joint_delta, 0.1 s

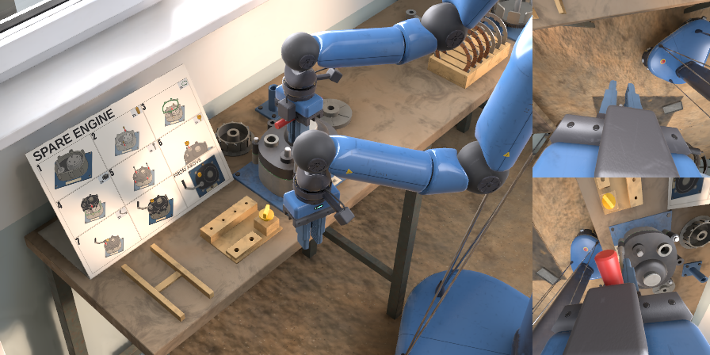R joints -35 32 68 0 -100 -23, 524 94 200, 0 0 -100, 84 -54 0, 10. L joints 21 6 104 0 -110 -69, 440 355 187, 0 0 -100, -74 -67 0, 19. Torso joints 830. Base. Camera 245 1430 1402, 18 -70 -70, -97 -25 0

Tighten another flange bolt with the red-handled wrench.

R500503492496503785490 L500501499500500500500
